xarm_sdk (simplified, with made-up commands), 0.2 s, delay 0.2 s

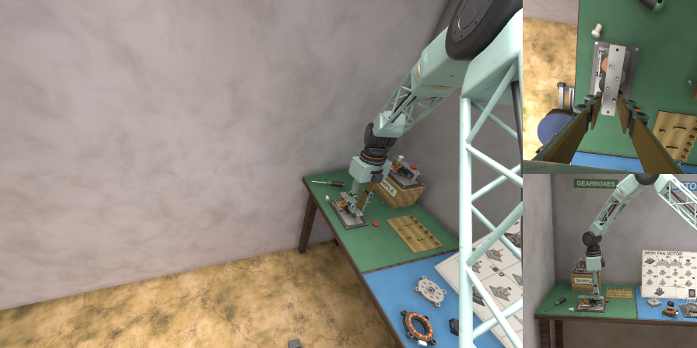R 797 217 912, -7 -7 -100, 70 -71 0, 35. Camera 53 255 1598, 66 41 -63, 53 -85 0
arm.set_servo_cartesian([797.4, 216.7, 912.3, -180.0, 5.4, 44.6])
arm.set_gripper_position(170)

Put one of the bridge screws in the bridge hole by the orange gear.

arm.set_servo_cartesian([818.2, 205.8, 938.6, -179.7, 4.7, 52.8])
arm.set_gripper_position(74)
